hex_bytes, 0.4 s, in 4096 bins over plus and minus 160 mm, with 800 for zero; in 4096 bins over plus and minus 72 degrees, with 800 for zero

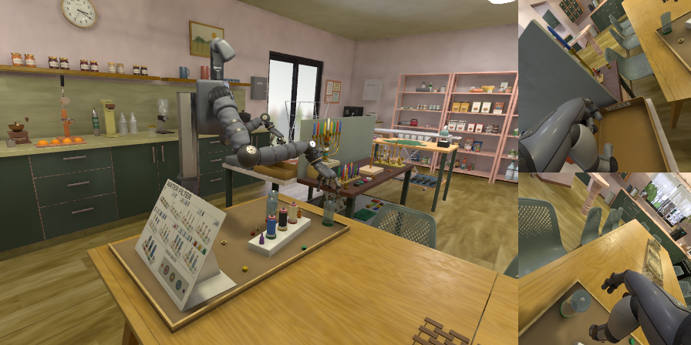R 326 414 1207, -1 100 0, 81 0 -59, 66, tips 15 6 124, 24 87 125, 6 87 125, -10 40 66, -21 39 60. L 137 343 1908, 0 100 0, -92 0 38, 28, tips 16 -17 107, 16 -77 108, 6 -44 74, -10 -41 66, -21 -39 59. Base. Camera 1361, 1 27 96, 100 -3 0

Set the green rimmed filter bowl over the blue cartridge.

91D8648CD7F87FC7B24EF800800800800800800800800800800800800800800800800800800800800800B4F800800800800800800800800800800800800800800800800800800
